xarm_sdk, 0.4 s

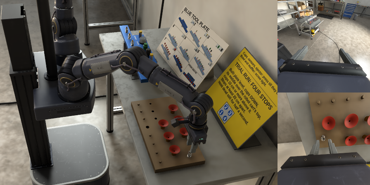R 470 -637 61, 0 0 -100, 1 100 0, 30. L -169 474 297, -86 -32 -41, -35 94 0, 110. Base. Camera -10 -1421 1102, 23 72 -66, 97 -25 6
right.set_servo_cartesian([470.5, -636.7, 61.2, -179.8, 0.0, 179.6])
right.set_gripper_position(229)
left.set_servo_cartesian([-168.8, 474.3, 297.0, 179.9, -65.9, -159.6])
left.set_gripper_position(850)
base.move(0.0, 0.0, 0.0)

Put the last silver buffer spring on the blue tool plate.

right.set_servo_cartesian([470.3, -637.8, 28.2, -179.8, -0.1, 179.6])
left.set_servo_cartesian([-168.8, 474.2, 297.0, 180.1, -65.9, -159.8])
